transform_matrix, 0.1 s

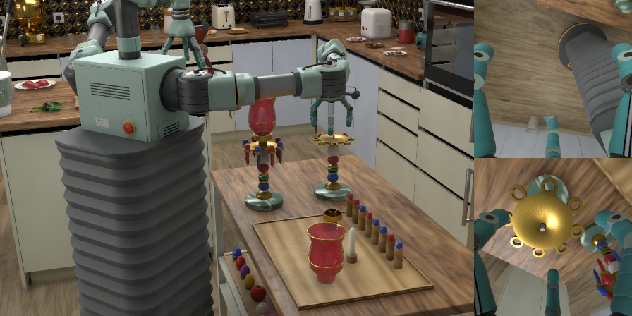R 552 -370 256, -1 0 -100, -82 58 0, 112, tips 0 -65 147, 54 32 147, -55 32 147. L 432 136 448, 0 0 -100, 0 -100 0, 142, tips 0 82 147, 71 -41 147, -71 -41 147. Base. Camera -1266 -1237 883, 77 53 -34, 55 -83 -4
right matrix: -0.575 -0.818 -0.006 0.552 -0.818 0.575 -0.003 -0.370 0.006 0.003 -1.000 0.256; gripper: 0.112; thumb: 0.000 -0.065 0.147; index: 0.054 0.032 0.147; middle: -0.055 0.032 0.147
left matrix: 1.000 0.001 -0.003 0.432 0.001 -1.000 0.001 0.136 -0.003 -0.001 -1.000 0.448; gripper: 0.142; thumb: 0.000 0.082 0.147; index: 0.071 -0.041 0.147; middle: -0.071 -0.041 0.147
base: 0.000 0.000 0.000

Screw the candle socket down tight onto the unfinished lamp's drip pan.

right matrix: -0.425 -0.905 -0.007 0.514 -0.905 0.425 -0.004 -0.390 0.006 0.005 -1.000 0.260; gripper: 0.095; thumb: 0.000 -0.059 0.147; index: 0.044 0.026 0.147; middle: -0.046 0.027 0.147
left matrix: 1.000 0.001 -0.001 0.432 0.001 -1.000 0.000 0.136 -0.001 0.000 -1.000 0.449
